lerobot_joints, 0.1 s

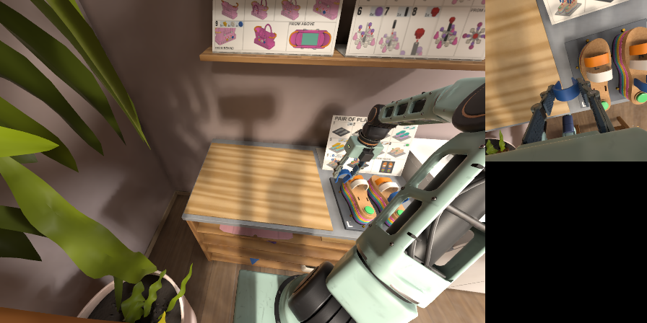R joints 47 37 29 93 -20 55 -11, 508 -238 166, 1 0 -100, 0 -100 0, 53. Torso joints 377. Base. Camera 0 144 715, 69 8 -72, 12 -99 0
{"j1.pos": 46.9, "j2.pos": 37.5, "j3.pos": 28.6, "j4.pos": 92.6, "j5.pos": -20.5, "j6.pos": 54.7, "j7.pos": -11.4, "grip.pos": 38, "t1.pos": 377.0, "forward.pos": 0.0, "left.pos": 0.0, "turn_left.pos": 0.0}

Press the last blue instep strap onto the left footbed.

{"j1.pos": 51.5, "j2.pos": 35.0, "j3.pos": 29.0, "j4.pos": 91.5, "j5.pos": -18.8, "j6.pos": 58.2, "j7.pos": -16.7, "grip.pos": 32, "t1.pos": 376.9, "forward.pos": 0.0, "left.pos": 0.0, "turn_left.pos": 0.0}
